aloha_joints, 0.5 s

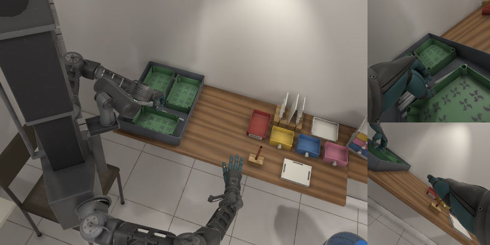R joints 115 44 -140 95 39 16 60, 630 -140 105, 29 37 -88, 51 72 47, 30, tips 56 104 74, 27 144 97, 4 153 102, -18 145 97. L joints 91 82 -101 127 46 -77 94, 482 384 75, 6 -6 -100, -77 -64 -1, 25, tips 15 -27 125, 21 -67 125, 4 -67 125, -12 -68 122. Torso joints 209. Base. Camera 63 -747 1500, 28 55 -79, 92 -38 6
[1.588, 1.432, -1.755, 2.216, 0.810, -1.349, 1.637, 0.26, 0.015, -0.027, 0.125, 0.021, -0.067, 0.125, 0.004, -0.067, 0.125, -0.012, -0.068, 0.122, 2.006, 0.767, -2.437, 1.649, 0.676, 0.275, 1.052, 0.31, 0.056, 0.104, 0.074, 0.027, 0.144, 0.097, 0.004, 0.153, 0.102, -0.018, 0.145, 0.097, 0.209, 0.000, 0.000, 0.000]

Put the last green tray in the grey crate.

[1.696, 1.563, -1.577, 2.393, 1.007, -1.397, 1.654, 0.47, 0.015, -0.017, 0.125, 0.021, -0.077, 0.125, 0.004, -0.077, 0.125, -0.012, -0.077, 0.122, 2.006, 0.767, -2.438, 1.650, 0.676, 0.274, 1.052, 0.31, 0.056, 0.104, 0.074, 0.027, 0.143, 0.097, 0.005, 0.154, 0.102, -0.018, 0.145, 0.097, 0.209, 0.000, 0.000, 0.000]
